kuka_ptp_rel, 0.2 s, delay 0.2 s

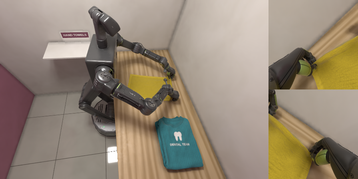R joints 71 25 -96 75 39 -48 69, 614 -89 35, 4 6 -100, 100 8 5, 0, tips 17 47 120, 22 60 125, 4 56 124, -13 52 122, -27 54 110. L joints 49 26 -56 73 30 -54 38, 634 149 37, 7 -6 -100, -99 10 -7, 0, tips 18 -44 122, 24 -60 125, 5 -58 125, -13 -54 121, -28 -56 109. Torso joints 462. Base. Camera 182 -688 1020, 7 56 -82, 100 -1 7

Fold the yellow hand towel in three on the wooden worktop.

R: PTP_REL {A1 0.13, A2 1.61, A3 0.40, A4 4.22, A5 -1.83, A6 -2.12, A7 2.01}
L: PTP_REL {A1 -0.94, A2 1.64, A3 0.49, A4 4.10, A5 -0.82, A6 -1.37, A7 1.56}
